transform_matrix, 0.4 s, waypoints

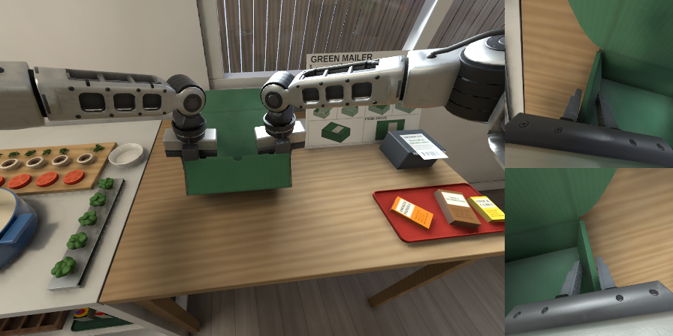R 492 -127 84, 0 -9 -100, 0 -100 9, 27. L 494 92 86, 0 10 -100, 1 -100 -10, 27. Base. Head -7 46. Camera 118 -10 473, 69 -8 -72, -12 -99 0
right matrix: 1.000 0.004 0.001 0.492 0.004 -0.996 -0.092 -0.127 0.000 0.092 -0.996 0.084; gripper: 0.027
left matrix: 1.000 0.006 -0.002 0.494 0.006 -0.995 0.096 0.092 -0.002 -0.096 -0.995 0.086; gripper: 0.027
base: 0.000 0.000 0.000
head: -0.119 0.801

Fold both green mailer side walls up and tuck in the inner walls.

right matrix: 1.000 0.008 0.005 0.492 0.008 -0.995 -0.102 -0.115 0.004 0.102 -0.995 0.074; gripper: 0.020
left matrix: 1.000 0.004 -0.001 0.493 0.004 -0.994 0.108 0.080 -0.001 -0.108 -0.994 0.074; gripper: 0.019
